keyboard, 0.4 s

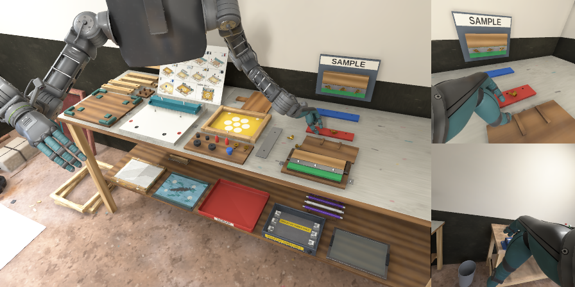R -372 440 561, 52 86 -3, 52 -34 -78, 96, tips 15 -12 123, 21 106 124, 4 106 125, -13 107 122. L 370 817 1088, 47 82 -32, -57 0 -82, 16, tips 15 -25 124, 15 -69 126, 7 -44 74, -10 -40 66. Base. Camera 869, -6 62 78, 100 9 0

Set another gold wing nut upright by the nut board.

L> a80 r2 s17 e19 x1
